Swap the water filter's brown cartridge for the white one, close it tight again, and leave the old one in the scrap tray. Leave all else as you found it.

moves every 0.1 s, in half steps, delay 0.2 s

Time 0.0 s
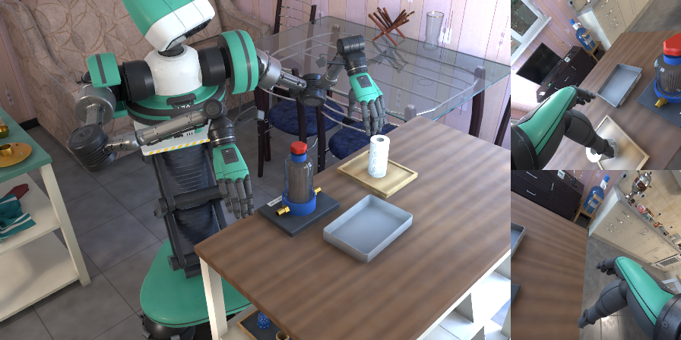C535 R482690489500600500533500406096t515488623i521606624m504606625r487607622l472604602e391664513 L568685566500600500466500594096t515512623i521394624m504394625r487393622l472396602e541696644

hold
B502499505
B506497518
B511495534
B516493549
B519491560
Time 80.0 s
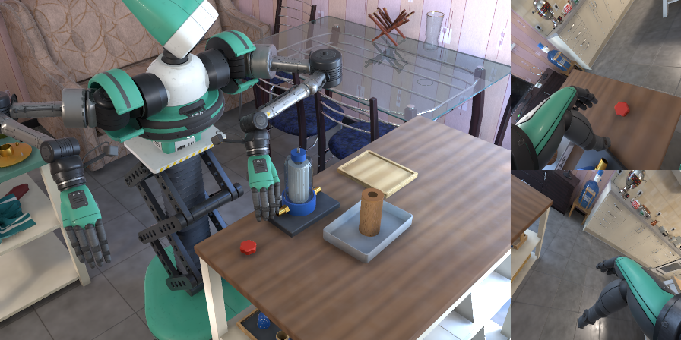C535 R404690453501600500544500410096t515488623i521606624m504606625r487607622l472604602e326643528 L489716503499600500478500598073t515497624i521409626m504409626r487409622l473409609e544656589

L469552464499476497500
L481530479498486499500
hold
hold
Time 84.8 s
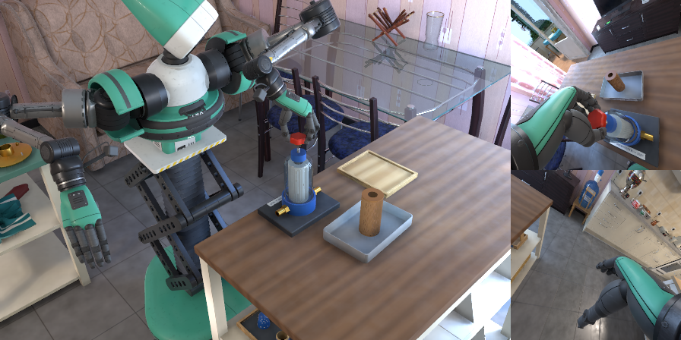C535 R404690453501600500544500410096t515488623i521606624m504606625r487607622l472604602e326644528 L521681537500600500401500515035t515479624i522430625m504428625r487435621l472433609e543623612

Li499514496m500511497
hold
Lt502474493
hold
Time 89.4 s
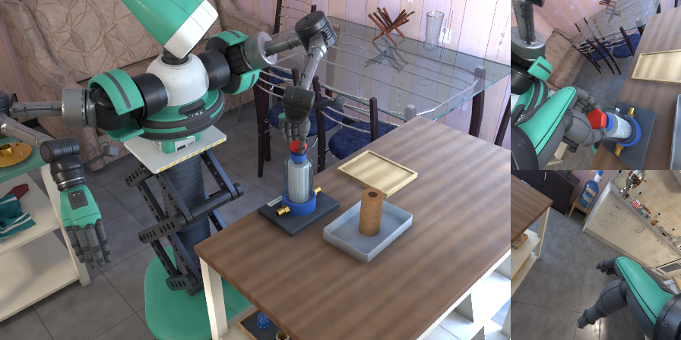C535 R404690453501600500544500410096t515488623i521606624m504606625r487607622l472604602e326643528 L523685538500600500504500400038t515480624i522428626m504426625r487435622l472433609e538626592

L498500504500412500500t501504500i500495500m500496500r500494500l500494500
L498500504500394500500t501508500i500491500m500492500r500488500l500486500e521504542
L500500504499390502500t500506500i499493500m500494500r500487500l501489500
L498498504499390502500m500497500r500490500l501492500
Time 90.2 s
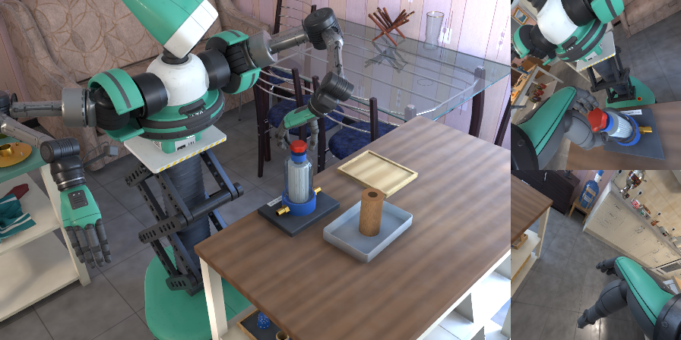C535 R404690453501600500544500410096t515488623i521606624m504606625r487607622l472604602e326643528 L522685539501600500595500468055t515488624i521419626m504418625r487419622l473417609e545630609

L496498500497390501500e498506602
L494500499498390499500
L494498499498392499500e484494580
L495498497497400501500
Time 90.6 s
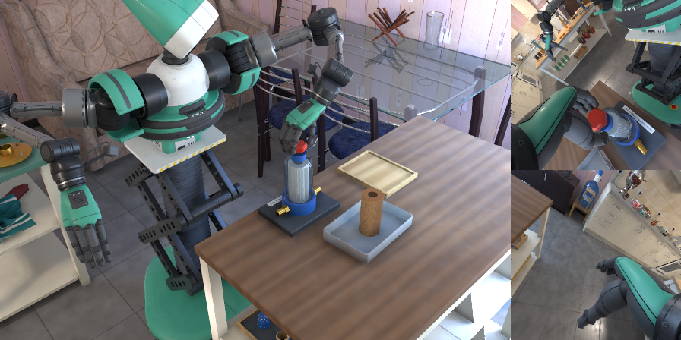C535 R404690453501600500544500410096t515488623i521606624m504606625r487607622l472604602e326643528 L521685539500600501588499548054t515488624i521419626m504418625r487418622l472417609e548634630

L496498496497410501500
L497500496498414499500
L499498497499416497500e497498505
L499498497499416497500e505506485
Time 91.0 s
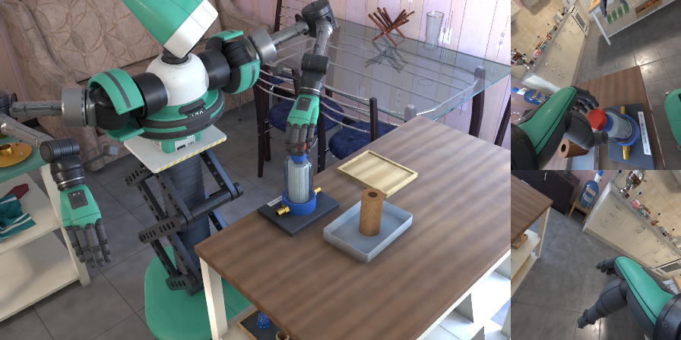C535 R404690453501600500544500410096t515488623i521606624m504606625r487607622l472604602e326643528 L520685538499600501532499595054t515488624i521419626m504418625r487418622l472417609e545632643

L501500498501410498500e506490462
L500498496501402498500
L501498494499394497500
L503498495499390497500e475428400
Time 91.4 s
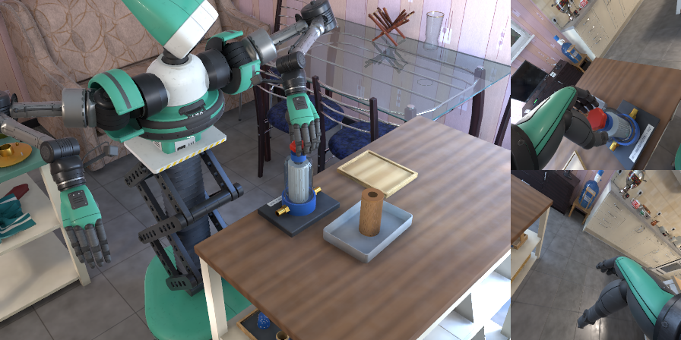C535 R404690453501600500544500410096t515488623i521606624m504606625r487607622l472604602e326643528 L520685538499600501469499595054t515488624i521419626m504418625r487418622l472417609e545631641

L502498496501390498500
L504498497504390497500e460446388
L504498497504390497500e453454393
L504498500501390498500e452466404
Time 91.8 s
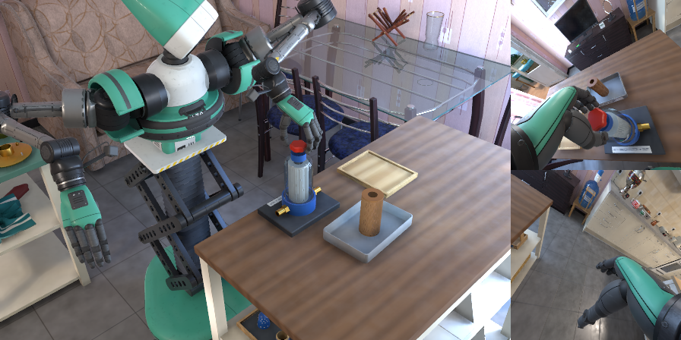C535 R404690453501600500544500410096t515488623i521606624m504606625r487607622l472604602e326643528 L521685537499600499410499543054t515488624i521419626m504418625r487418622l472417609e541618621

L503498499501388498500
L504498502503388499500e464494426
L504500502504390500500e458488441
L504498502502390501500e452480453
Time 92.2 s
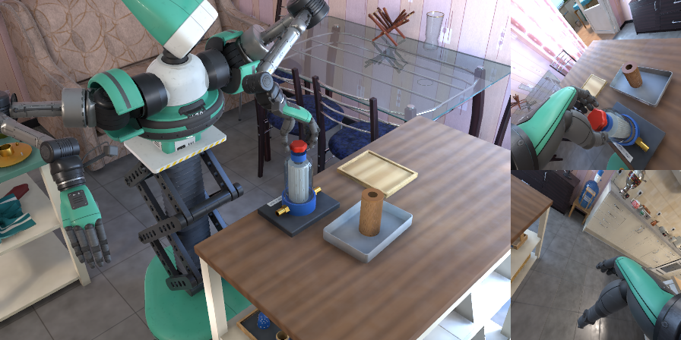C535 R404690453501600500544499410096t515488623i521606624m504606625r487607622l472604602e326643528 L521685537500600499411499454054t515488624i521419626m504418625r487418622l472417609e530611598

L502498501502412501500e455478466
L500498500500454500500
hold
hold
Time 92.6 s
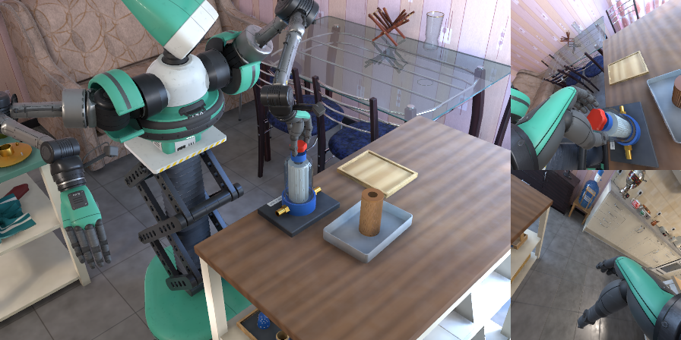C535 R404690453501600500544500410096t515488623i521606624m504606625r487607622l472604602e326643528 L522685537500600500462500407054t515488624i521419626m504418625r487418622l472417609e522607591

hold
L502500501500502500500t500495500i500505500m500505500r500505500l500504500
L502500501500506500500t500489500i500511500m500511500r500511500l500510500
L499498502500510500500t500492500i500508500m500509500r500508500l500507500
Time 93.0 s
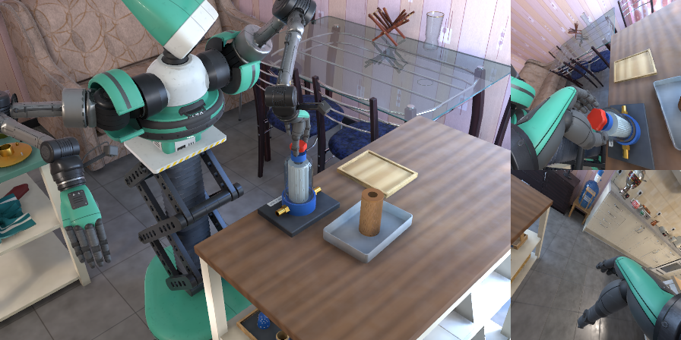C535 R404690453501600500544500410096t515488623i521606624m504606625r487607622l472604602e326643528 L522685537500600500464500407054t515487624i521419626m504419625r487418622l472417609e522607591

L497498501500520500500t501489499i500505499m500502499r500506500l500506500
L498500499500550500500t502477494i500510497m500505498e495488513
L496500498500580500500t503463486i499519494m501509496
L496498500500594500500t502466487i499518495
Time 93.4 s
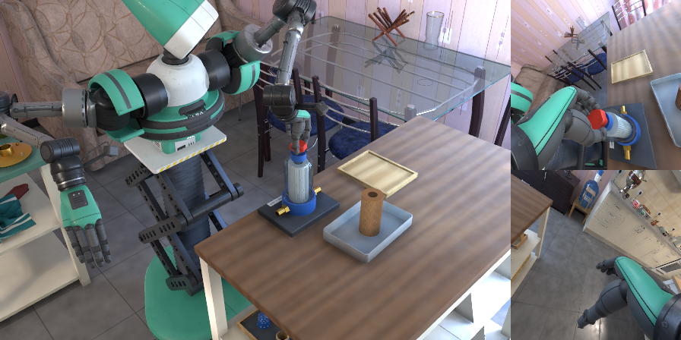C535 R404690453501600500544500410096t515488623i521606624m504606625r487607622l472604602e326643528 L522685537500600500456500410038t516479624i521427626m504426626r487427622l472425609e523607592

L497498501500598500500t502464485i499520494m501511496
L496500503500598500500t501465486i499521494e537508559
L496500503498598499500m500512497e555528568
L498500504498598499500t501466486e561540578
